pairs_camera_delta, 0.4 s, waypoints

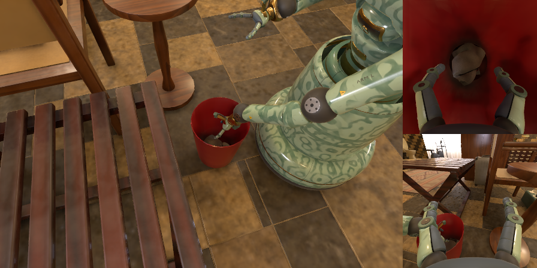R 118 -331 713, -88 45 -17, -48 -81 34, 83, tips 0 -50 96, 0 49 97. L 69 -18 913, -40 30 87, 37 -81 45, 66, tips 0 38 96, 0 -38 97. Camera 996, 1 -48 -88

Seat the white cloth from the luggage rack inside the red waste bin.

R: position x=+0 y=+0 z=+0 rotation rx=+0.0 ry=-0.1 rz=+0.0 | L: position x=+0 y=-13 z=-23 grip=-2 thumb thumb_x=+0 thumb_y=-1 thumb_z=+0 index index_x=+0 index_y=+2 index_z=+0
